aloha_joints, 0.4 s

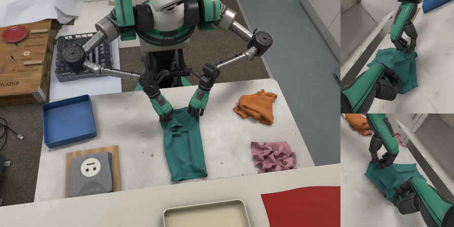R joints 96 55 -86 123 59 -59 40, 513 -80 38, 0 0 -100, 83 56 0, 1, tips 15 43 122, 19 59 126, 3 59 125, -13 53 122, -27 55 109. L joints 84 51 -74 121 58 -63 32, 508 59 35, 0 0 -100, -77 64 0, 0, tips 17 -45 121, 22 -59 125, 4 -58 124, -13 -54 122, -28 -56 110. Torso joints 121. Base. Camera 1155 -194 1093, -52 11 -85, 18 98 2
[1.466, 0.885, -1.294, 2.118, 1.005, -1.105, 0.562, 0.00, 0.017, -0.045, 0.121, 0.022, -0.059, 0.125, 0.004, -0.058, 0.124, -0.013, -0.054, 0.122, -0.028, -0.056, 0.110, 1.672, 0.959, -1.506, 2.141, 1.024, -1.024, 0.698, 0.01, 0.015, 0.043, 0.122, 0.019, 0.059, 0.126, 0.003, 0.059, 0.125, -0.013, 0.053, 0.122, -0.027, 0.055, 0.109, 0.121, 0.000, 0.000, 0.000]

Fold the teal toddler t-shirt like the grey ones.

[1.468, 0.913, -1.282, 2.182, 1.013, -1.136, 0.589, 0.00, 0.019, -0.068, 0.109, 0.020, -0.042, 0.118, 0.004, -0.050, 0.122, -0.013, -0.054, 0.122, -0.028, -0.055, 0.110, 1.665, 0.996, -1.497, 2.239, 0.999, -1.063, 0.754, 0.00, 0.019, 0.068, 0.109, 0.020, 0.039, 0.118, 0.004, 0.049, 0.121, -0.013, 0.051, 0.122, -0.027, 0.053, 0.109, 0.121, 0.000, 0.000, 0.000]
